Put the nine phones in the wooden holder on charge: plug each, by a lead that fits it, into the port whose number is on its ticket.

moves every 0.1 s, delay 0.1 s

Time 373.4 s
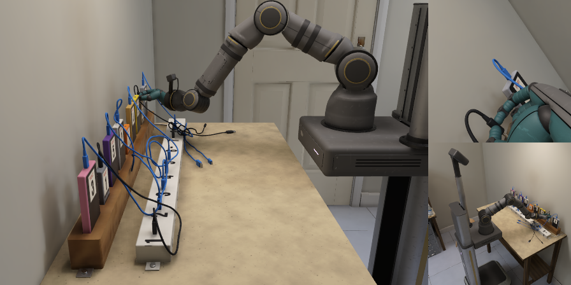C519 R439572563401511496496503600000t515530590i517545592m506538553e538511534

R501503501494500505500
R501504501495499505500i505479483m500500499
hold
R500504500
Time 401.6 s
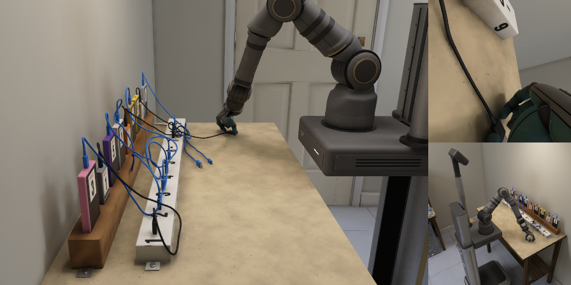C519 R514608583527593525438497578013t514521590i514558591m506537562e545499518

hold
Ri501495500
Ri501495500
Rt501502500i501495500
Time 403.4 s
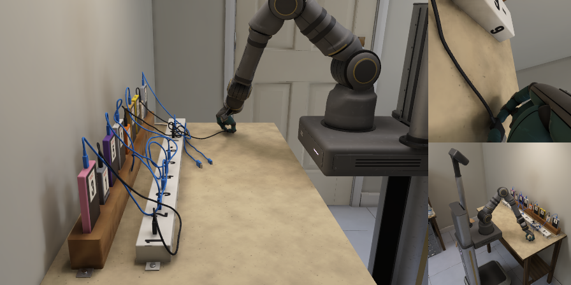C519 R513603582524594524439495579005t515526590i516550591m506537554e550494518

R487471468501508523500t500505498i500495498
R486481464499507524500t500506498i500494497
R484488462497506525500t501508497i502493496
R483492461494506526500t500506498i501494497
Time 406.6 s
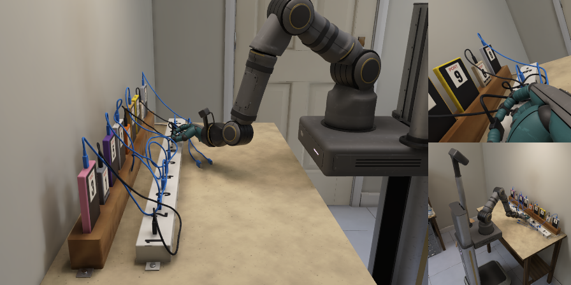C519 R470592520406533499499500600005t515526590i518550592m506538553e544507498

hold
hold
hold
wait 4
R500500501496503497500
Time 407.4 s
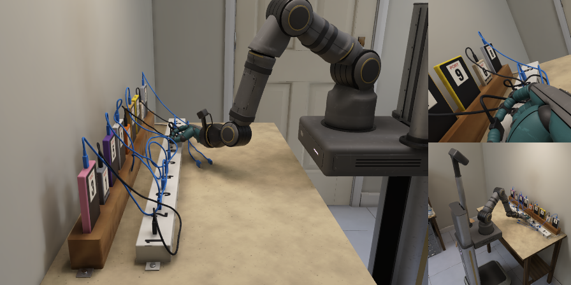C519 R469592520406533499499500600005t515526590i518550592m506538553e544507498

R501500500492506495500
hold
R500500500495503498500t502511496
R500500500498501499500
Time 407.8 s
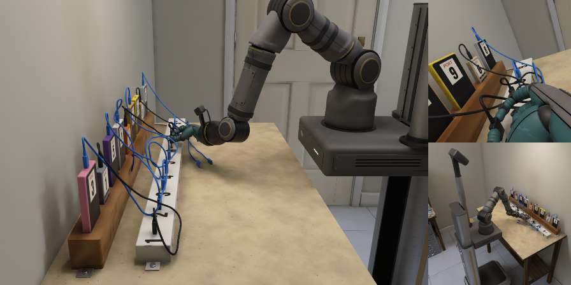C519 R470593520407537501504506600005t515526590i518550592m506538553e545506499

hold
hold
hold
R500502501501498500500
R500503501502497500500
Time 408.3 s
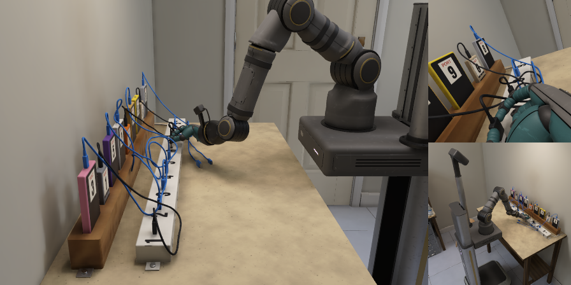C519 R470593520407537501504507600005t515526591i518550592m506538553e545505500

R500505501
R500505501
hold
R499503500501499500500
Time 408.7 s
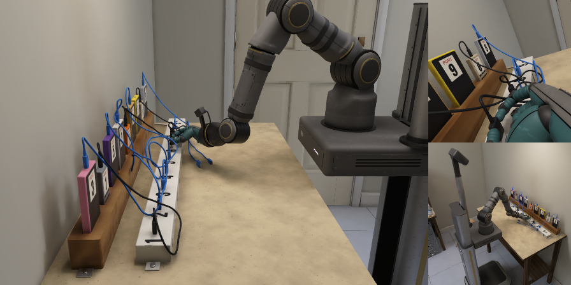C519 R470594520407537500502506600005t515526591i518550592m506538553e544506499

R499503500t502513494i500487492
Rt502515492i500485490
Rt502517491i501483489
R499502501t502519489i502482487
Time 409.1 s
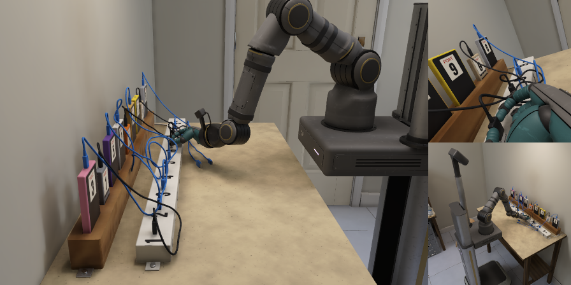C519 R469594520407537499501505600005t516526591i517550592m506538553e544507499

R499502501500500500500t503521488i503480486
Rt503522486i504480485
hold
hold
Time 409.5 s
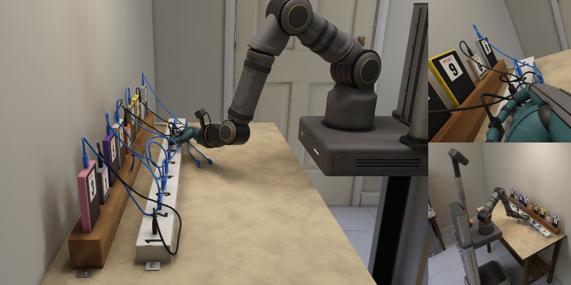C519 R469594520407537499501504600005t517526591i515550592m506538553e544507499

hold
R500502498503499501500
R500502498506497502500
R500502497508496503500
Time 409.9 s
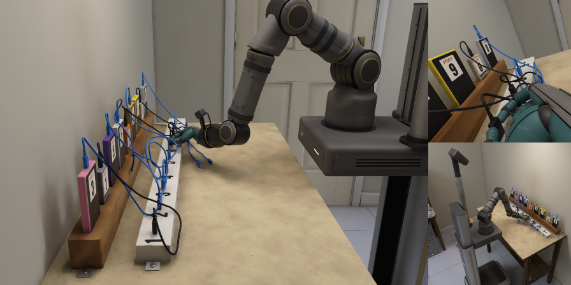C519 R469594520407536500501502600005t517526591i515550592m506538553e544508498

R500502497508495503500
hold
hold
hold
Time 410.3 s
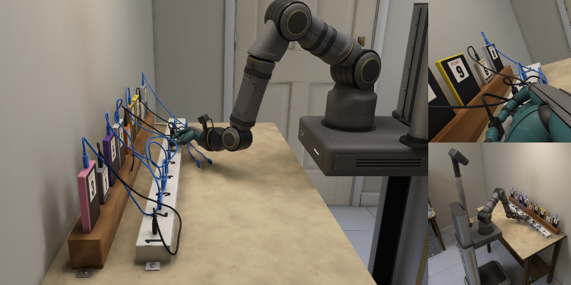C519 R470594520406533498496494600005t517526591i515550592m506538553e543510497

hold
R500502498502498501500
R500502497504496502500t501522486e500507492
R500503497505496502500
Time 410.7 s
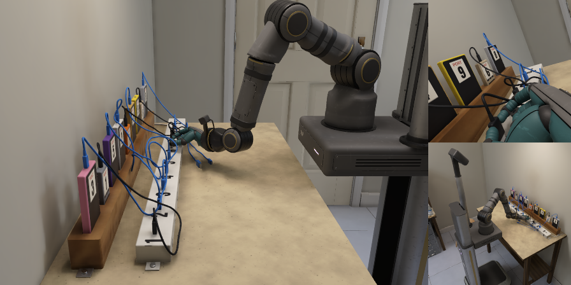C519 R470594520405532498495493600005t517526591i515550592m506538553e543510497

R500504498504497501500
R500505498503499500500
R499506499502499499500
R499507499502499499500
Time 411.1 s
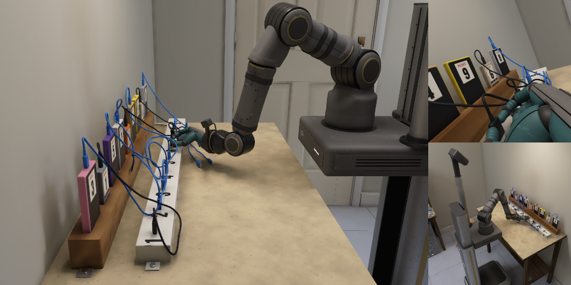C519 R470595520405531497492487599005t517527591i515550592m506538553e543513494

R499507499
R499508499501500500500
R499508499
R499508499
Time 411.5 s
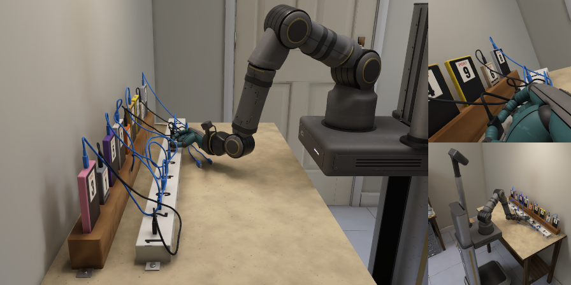C519 R470595520405531497492485599004t519527591i515550592m506538553e542514494

R499508499
R499509499t498521487
hold
R499507499
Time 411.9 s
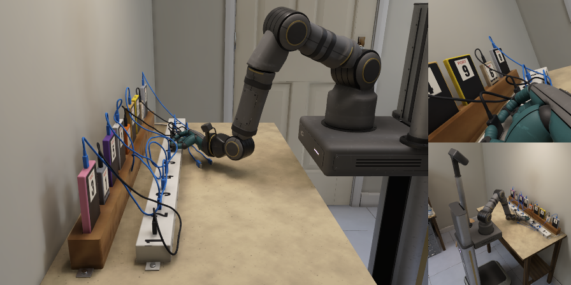C519 R470597520405531497492485599004t519527591i515550592m506538553e542515494

R499507499
hold
hold
Rt498521486i505479485
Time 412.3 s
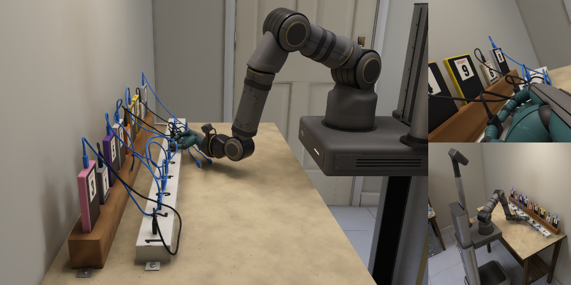C519 R470597520405530497492485599004t520527591i515550592m506538553e542516494

hold
hold
R499503499497500499500t498512494i502488494
R499499499495500499500t499500500i500499500
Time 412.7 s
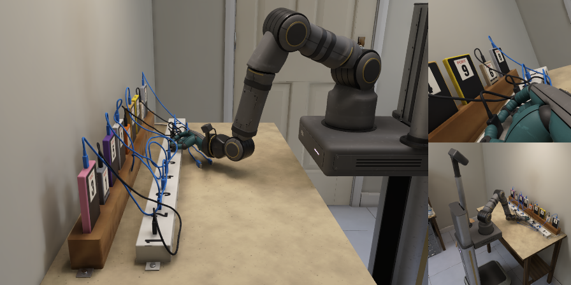C519 R470597520405531497492486599004t520527590i515550592m506538553e542515494

R499497499493500499500t500499500i500501500
R501495499493499499500t500498500i500502500
R511493499t500497500i500502500
R521492500496500500500t500497500i500502500
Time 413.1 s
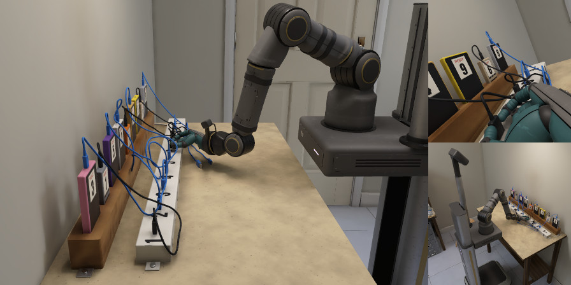C519 R470596519405531494491493599007t520526591i515553592m506538553e542513495

R527492500495499499500t498495500i499505499m500499503
R526493501490498497500t496497500m500500505
R520495502481496492500t496498500i500503499m500500505
R513496502472495488500m500500505
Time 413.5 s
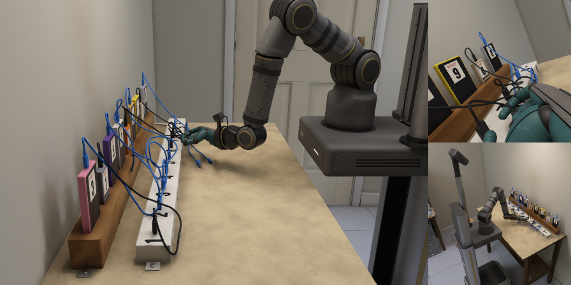C519 R478594519406533490490501599013t517521590i514558592m506537556e546507496

R509497502467496484500t498500500m500500504
R507497502465496482500m500499504
R507497502466498480500
R507497501468499478500
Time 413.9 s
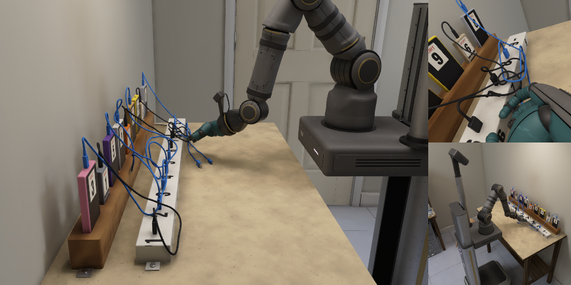C519 R481593519414542472489539591013t515521590i515558591m506537562e552494507

R506497500472500477500
R506497501475502476500
R506498500478503476500
R506498499479504475500
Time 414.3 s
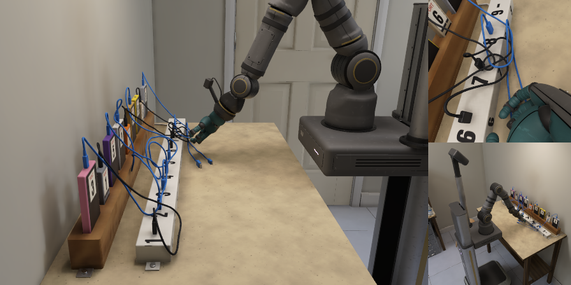C519 R484593519427553457507569572013t514521590i515558591m506536562e561485517

R506497497482505474500e501501488
R506497496484507473500
R508497496488509471500
R510498496492511468500
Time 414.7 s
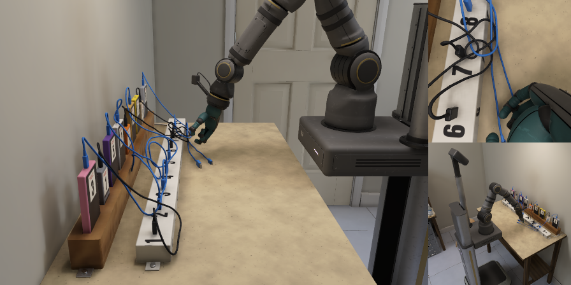C519 R487592517439562450530576558013t514521590i515558591m506536562e561485515

R512497493497513466500
R514497491502516464500
R516499488509517463500
R517502486514516463500
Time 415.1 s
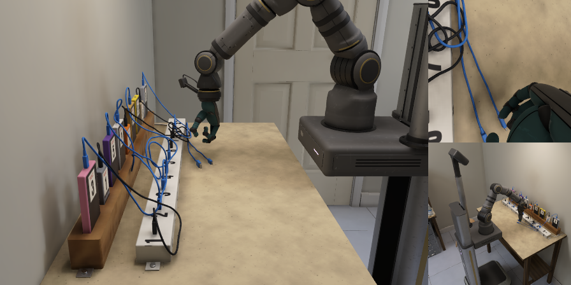C519 R491592515460580456565559548013t514521590i515558591m506536562e556490509

R516507485518514462500
R513513487518511463500
R508519491516508469500
R505523494512506476500
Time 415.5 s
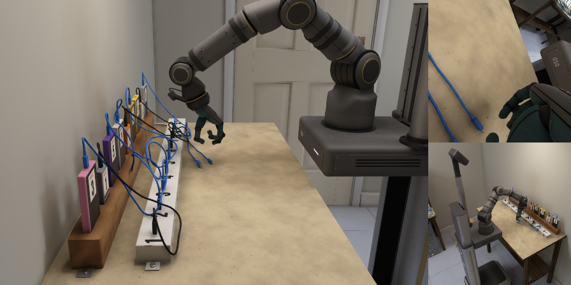C519 R497595511493597478589516543013t514521590i515558591m506536562e547502500

R503518497507504485500
hold
hold
hold
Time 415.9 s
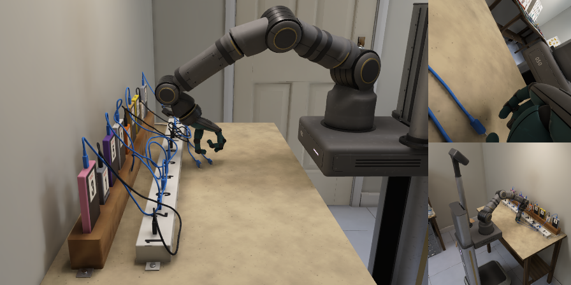C519 R499600510509599487592497539013t514521590i515558591m506536562e539516498

hold
R496499498493500503500t500503500i500498500
R492498496487500505500
R490497494482500506500t501509497i501492497m500500498
R489497493480500507500t500501500i500499500m499500500
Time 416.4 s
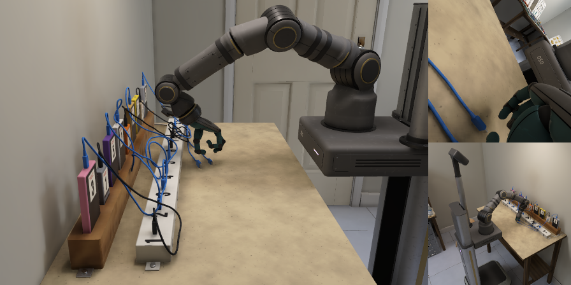C519 R497600509506597479592503539010t514524590i515556591m506536562e539514501

R489497493479500507500t500505498i501494498m500500499
R489497493481500507500t500497501i500501502m500500501
R492497496486500505500t500501500i500497500
Rt500497502i499503502
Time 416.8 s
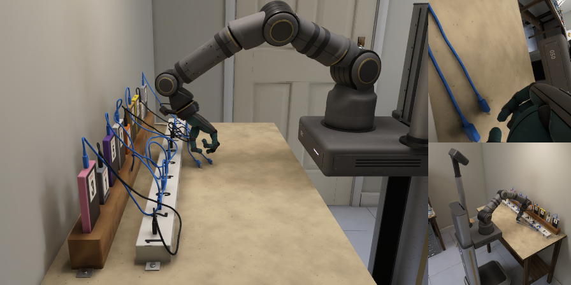C519 R494599506500591459591517537003t515528589i515552590m505536561e539512505

Rt500498501
hold
hold
hold
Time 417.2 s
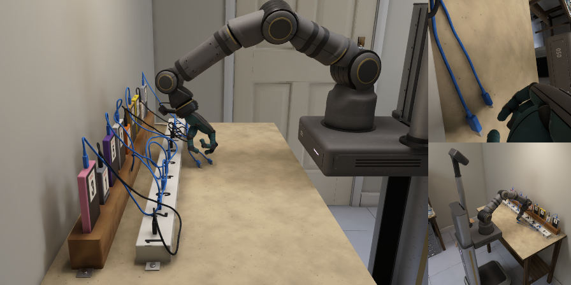C519 R493599505498588453591521536008t515525591i514554592m505536562e538512507

R496504503
R493509504500500499500
R493513504
R496514503
R498515502
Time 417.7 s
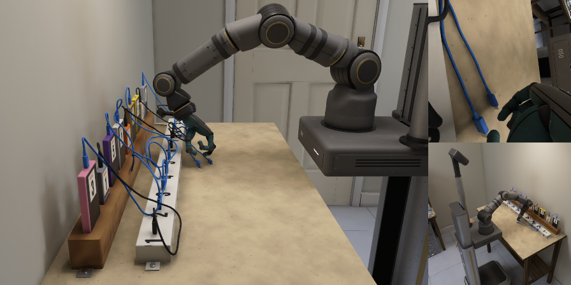C519 R491601506499588453591521536008t515525591i514554592m505536562e537515508

R499514501
R500512500
R500509500
hold
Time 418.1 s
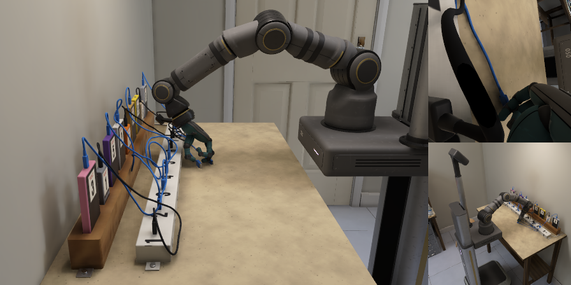C519 R490606506499588453591520536008t515525591i515554592m505536562e535518508

Ri500501500
R501504501
hold
hold
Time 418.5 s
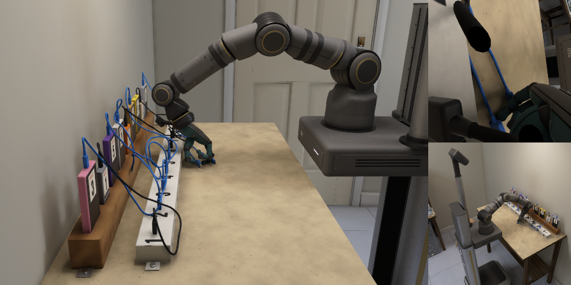C519 R491607506499589454591520536008t515525591i515554591m505536562e535519508

hold
Ri500502501
Rt500505500i500497501
Ri500496501
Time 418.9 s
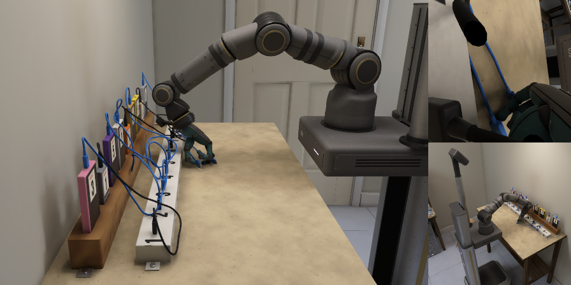C519 R491607506499589453591520536008t515524591i515553591m505536562e535519508

hold
Ri501495500
Rt500502500i501495500
Rt500502500i501495500
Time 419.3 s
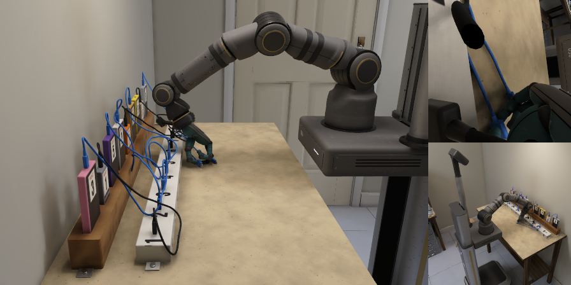C519 R491607506499589453591520536001t515529591i515549592m505536562e535519508

Rt500499499i500499499
Rt500502498i500497498m500500499
Rt501506496i501495496m500500497
Rt501505497i501496498
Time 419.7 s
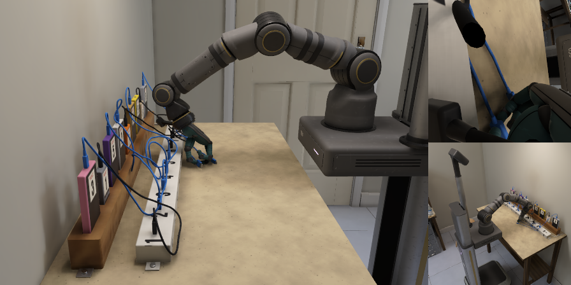C519 R491607506499588453591520536000t515529590i516547591m505536562e535519508

R500499500t500502499i500499499m500500497
Rm500500497
hold
Rt500503499i500497499m500500497
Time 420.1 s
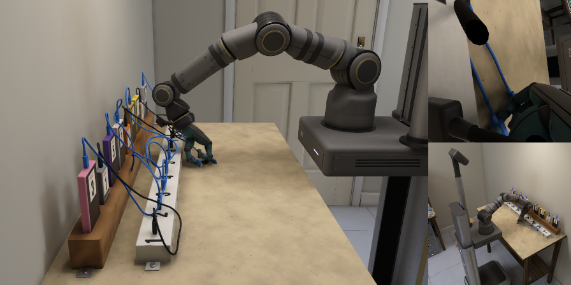C519 R491607506499588453591521536000t515530590i516547591m506536558e535519508

hold
hold
R502488502t501504499i501496499m500501499
R505477503t501505498i501495498m500501499
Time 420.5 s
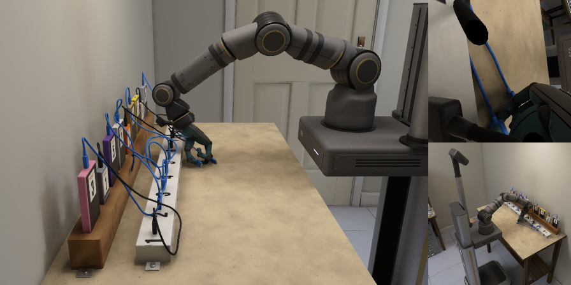C519 R491607506499588453591521536000t515530590i516547591m506536555e535518508

R509469506497497500500m500501498
R513469510493492500500t501506498i501494497
R516472515485484501500t501507497i501493496
R519477519478478502500t501509496i501492495
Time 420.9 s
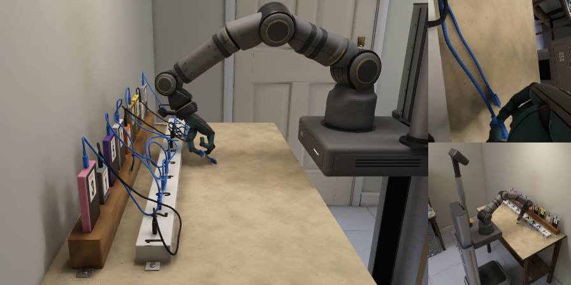C519 R494598508501586449589523540000t515530590i516546592m506538553e539510510

R521482522473474504500t501510495i502491494
R522486524472473506500t501511494i502489493
R521489525471474510500t502512494m500500499
R519491526472475513500i502488493
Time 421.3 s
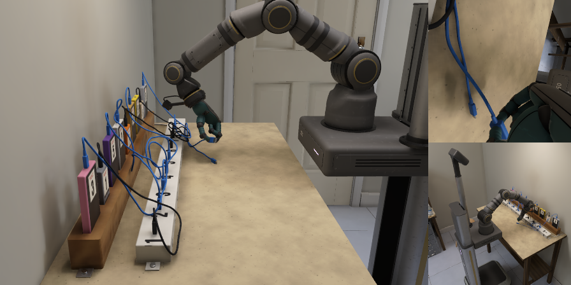C519 R500592514513571431576538553000t515530590i516546592m506538553e540505516

R516492527472477517500
R513494528474478520500
R510496529475479523500
R507497530476479525500
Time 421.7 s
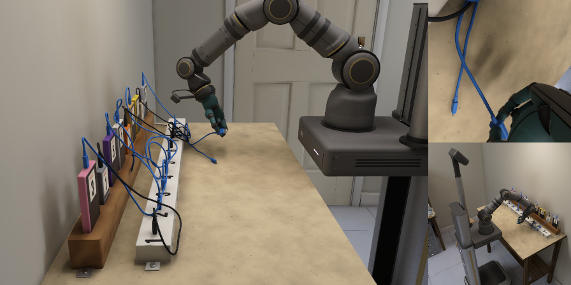C519 R506588522524549416552567553000t515530590i516546592m506538552e543501525

R505498530478480528500
R502498530479482530500t501509496i501491495
R502499529481483532500t501505497i500494496
R501500529482484533500i501494496
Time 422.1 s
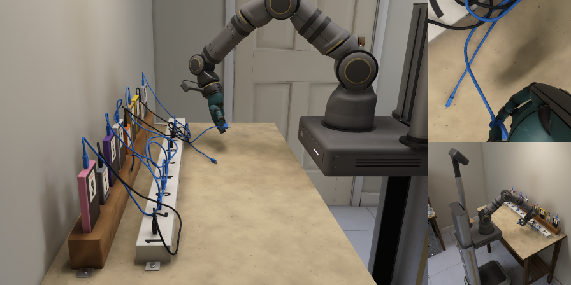C519 R508587533532532411511592538000t514530591i515546592m506538552e547499537

R501500529484485534500
R501499528485487535500
R501499527486488537500
R501499527487489538500
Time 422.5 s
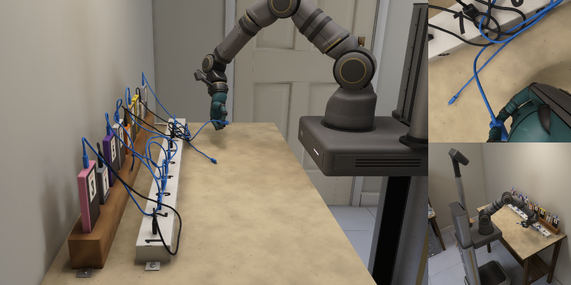C519 R508587541536528411474595520000t515529590i516546592m506538552e550499545

R501499527489490539500
R501498527491492540500t501507497
R502498526493494540500t501508497i501493496
R502498526494495541500t501507497i501494496
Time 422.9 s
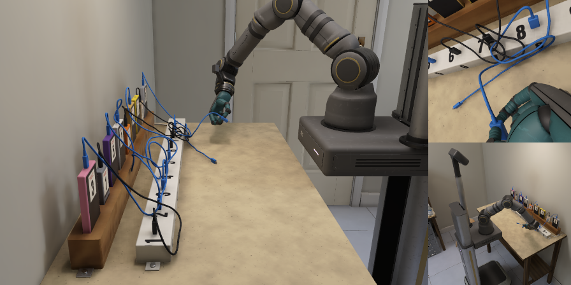C519 R508586551532532411430571500000t515529590i516546592m506538552e557501558

R502498525496496541500t501508497i501493496
R502498524498498542500t502509496i502491495
R503498523501500542500t502510495i502490494
R503499521502502540500t502512494i503489493
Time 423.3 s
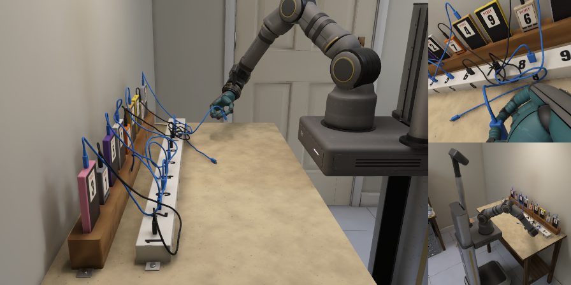C519 R509586559521539410407537494000t515530591i516546592m506538552e562505566

R502499515502502528500t501513493i502488492
R501499508t501511494i502490493
R500499503501501506500t501507497i502493496
Rt500506497i501494496
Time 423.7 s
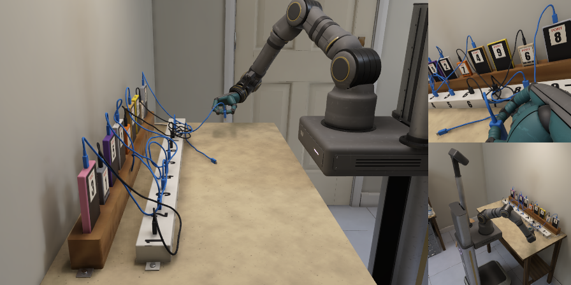C519 R509586564505545411400502496000t515530591i516546592m506538552e568508572

R500500500
hold
Rt501506497
hold
